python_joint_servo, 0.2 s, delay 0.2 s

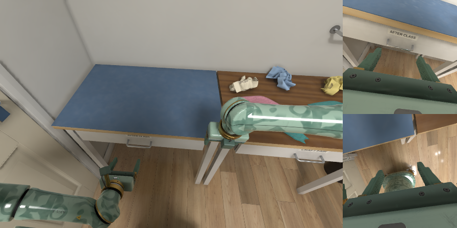R joints 82 37 -100 115 86 -91 111, 432 -139 890, 21 0 -98, -1 -100 0, 80. L joints 35 46 -102 108 -19 -91 144, 380 212 768, 91 2 -42, 2 -100 0, 85. Torso joints 355. Base. Head 5 50. Camera 137 7 1386, 64 6 -77, 9 -100 0
right.servo_j([1.425, 0.654, -1.748, 1.999, 1.506, -1.592, 1.929])
right.gripper.move(0.080)
left.servo_j([0.610, 0.795, -1.782, 1.877, -0.325, -1.595, 2.510])
left.gripper.move(0.085)
torso.move(0.355)
base.move(0.000, 0.000, 0.000)
head.move(0.088, 0.874)

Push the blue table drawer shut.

finish()
